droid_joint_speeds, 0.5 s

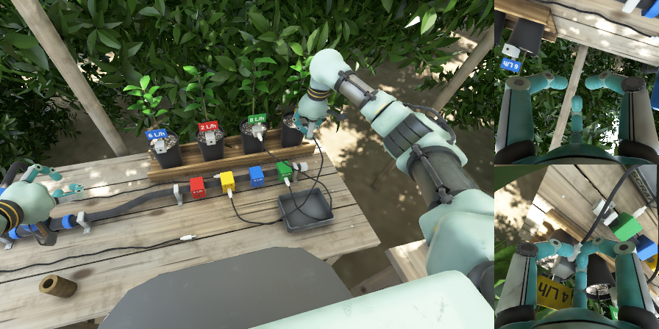R joints 65 37 -56 66 103 -118 -39, 599 -346 156, 5 0 -100, -16 99 -1, 9, tips 0 -13 132, 14 6 133, 3 8 131. L joints 3 48 1 125 60 -75 -2, 507 355 209, 81 -14 -57, -32 71 -63, 30, tips 0 23 133, 20 -12 132, -20 -11 133. Torso joints 472. Base. Camera 88 -20 683, 62 -14 -78, -23 -97 0

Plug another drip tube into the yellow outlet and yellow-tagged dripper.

[0.00, 0.02, 0.01, -0.02, 0.00, 0.01, -0.04, 0.88, 0.000, 0.000, 0.000, 0.000, 0.000, 0.000, 0.000, 0.000, 0.000, 0.00, 0.00, 0.00, 0.00, 0.00, -0.01, 0.01, 0.79, 0.000, 0.000, 0.000, 0.000, 0.000, 0.000, 0.000, 0.000, 0.000, 0.000, 0.000, 0.000, 0.000]
